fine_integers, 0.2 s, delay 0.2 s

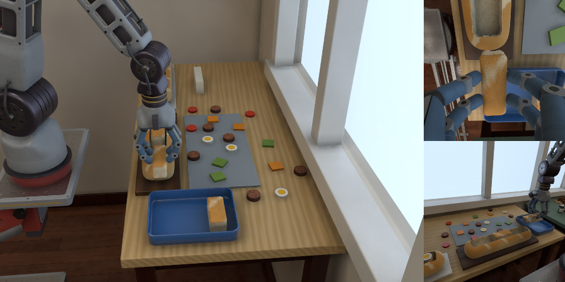R 604 -86 145, 1 1 -100, 100 0 1, 31, tips 18 -24 146, 18 23 146, -18 23 146, -18 -24 146. Base. Camera 651 -1032 779, 8 84 -54, 100 -9 0
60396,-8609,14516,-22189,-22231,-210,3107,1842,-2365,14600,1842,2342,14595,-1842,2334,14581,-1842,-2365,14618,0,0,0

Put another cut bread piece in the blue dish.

61171,-17096,12172,-22228,-22289,-107,1640,1842,-1987,14552,1842,1783,14453,-1842,1780,14443,-1842,-1773,14471,2,2,0
